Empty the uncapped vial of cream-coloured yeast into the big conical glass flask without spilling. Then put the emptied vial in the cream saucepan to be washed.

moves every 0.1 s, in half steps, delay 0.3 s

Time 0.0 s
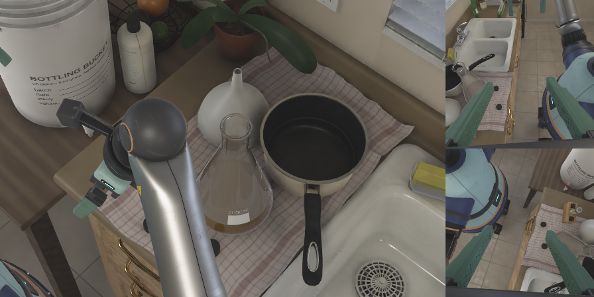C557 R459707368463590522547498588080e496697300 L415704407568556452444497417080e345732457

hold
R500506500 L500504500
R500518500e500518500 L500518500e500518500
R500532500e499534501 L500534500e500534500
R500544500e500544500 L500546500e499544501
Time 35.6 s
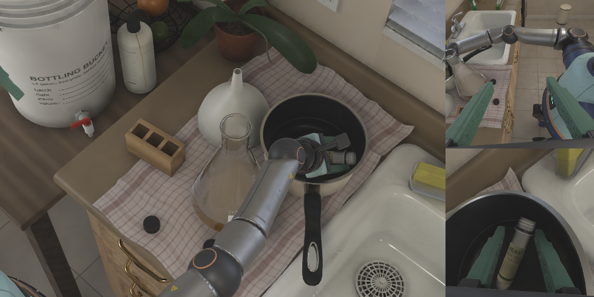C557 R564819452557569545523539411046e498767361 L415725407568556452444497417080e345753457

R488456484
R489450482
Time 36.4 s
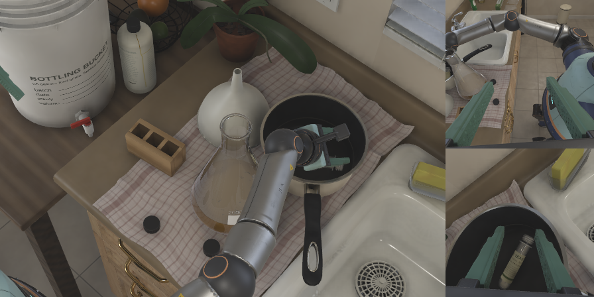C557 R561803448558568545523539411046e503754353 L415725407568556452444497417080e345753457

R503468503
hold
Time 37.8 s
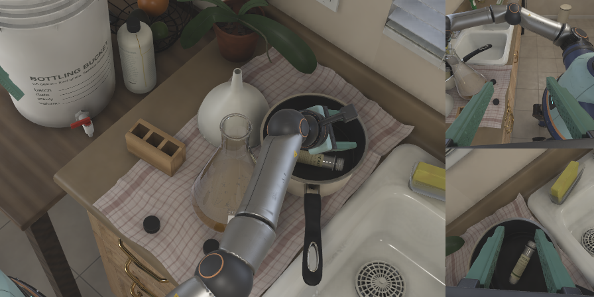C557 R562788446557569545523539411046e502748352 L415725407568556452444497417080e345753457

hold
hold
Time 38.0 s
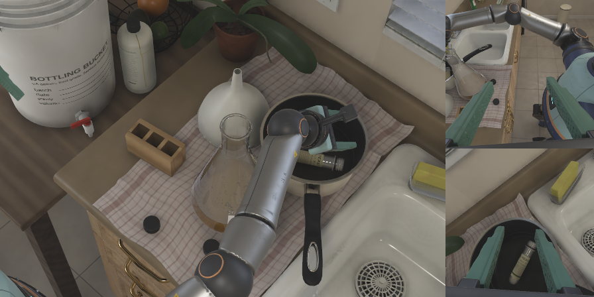C557 R562788446557569545523539411046e502748352 L415725407568556452444497417080e345753457

hold
hold
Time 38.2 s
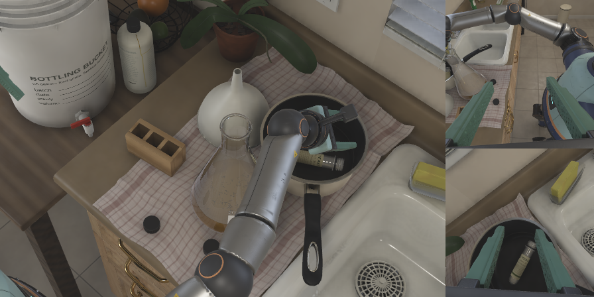C557 R562788446557569545523539411046e502748352 L415725407568556452444497417080e345753457

hold
hold
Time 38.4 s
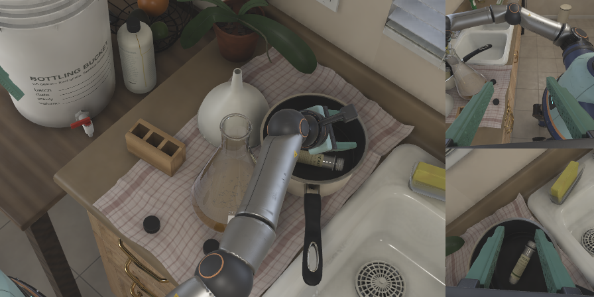C557 R562788446557569545523539411046e502748352 L415725407568556452444497417080e345753457

hold
hold
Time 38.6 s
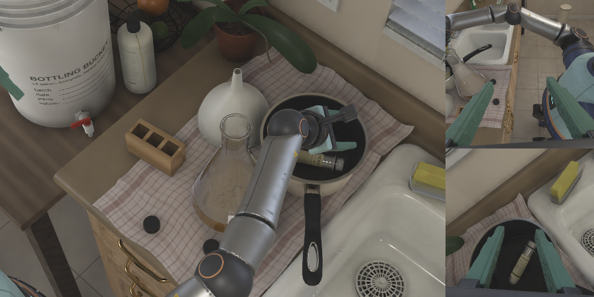C557 R562788446557569545523539411046e502748352 L415725407568556452444497417080e345753457

hold
hold
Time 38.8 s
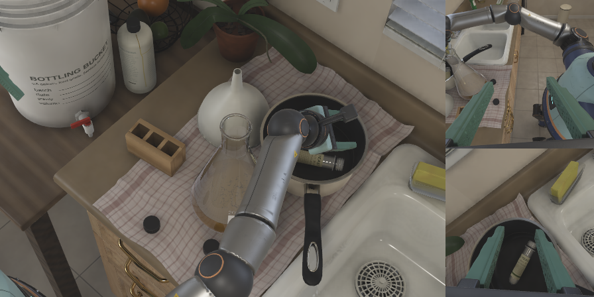C557 R562788446557569545523539411046e502748352 L415725407568556452444497417080e345753457

done
